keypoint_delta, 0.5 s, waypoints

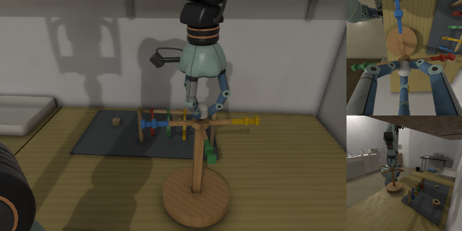R 62 257 480, 4 100 5, 52 -6 85, 26, tips 0 -20 146, 19 11 146, -19 10 146. Base. Camera 550, 0 50 87, 100 0 0

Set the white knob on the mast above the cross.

R499509499509499514493501488t500505498i496496498m506495497
